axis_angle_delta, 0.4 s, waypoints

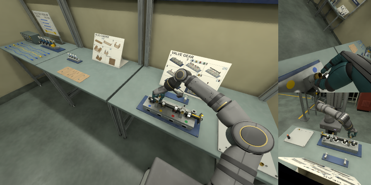R 428 302 111, 1 -1 -100, -38 93 -1, 8, tips 13 24 105, 13 54 106, 5 36 63. Base. Camera 11 199 596, 61 34 -71, 49 -87 0

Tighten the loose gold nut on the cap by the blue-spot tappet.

position: -0.1 -0.1 -0.2; rotation: 0.03 0.08 1.00 10.5; gripper: 0.0; thumb: 0.1 0.7 -0.1; index: 0.1 -0.6 0.0; middle: 0.0 0.0 0.0
base: 0.0 0.0 0.0
